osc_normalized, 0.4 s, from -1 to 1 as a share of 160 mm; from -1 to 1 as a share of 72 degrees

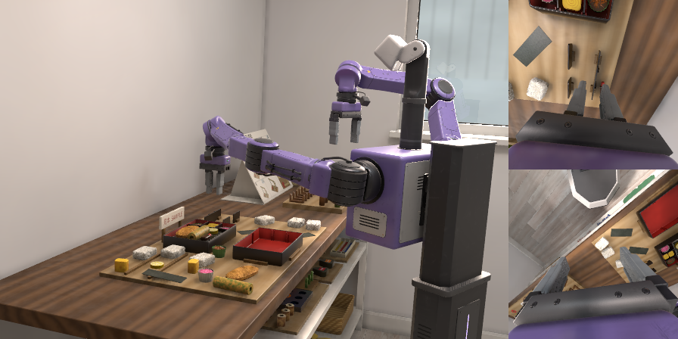R 351 -76 326, 0 0 -100, 0 100 0, 94. L 681 196 128, 0 0 -100, 90 44 0, 28. Base. Camera -886 1413 542, 74 -66 -17, -66 -75 4

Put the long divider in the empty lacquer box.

[0.000, 0.000, 0.000, 0.000, 0.000, 0.000, -1.00, -0.040, 0.167, -0.263, 0.001, -0.001, 0.025, 0.41, 0.000, 0.000, 0.001]
